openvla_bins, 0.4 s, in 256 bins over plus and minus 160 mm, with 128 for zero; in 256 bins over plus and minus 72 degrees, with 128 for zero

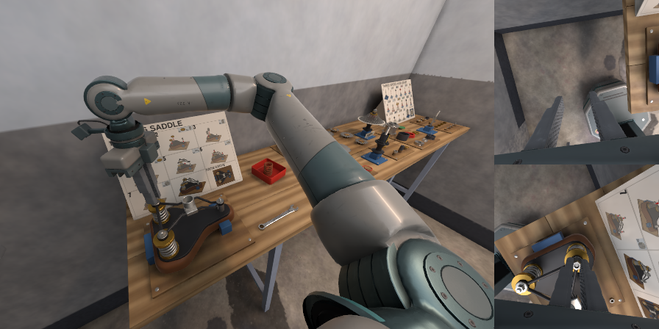R -256 87 480, 0 82 57, 6 -57 82, 12. L -468 162 299, 0 82 57, 86 -29 42, 44. Base. Head -38 35. Camera 488, 0 -82 -57

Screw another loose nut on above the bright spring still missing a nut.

128 130 129 128 128 128 0 128 128 128 128 128 128 88 128 128 128 128 128
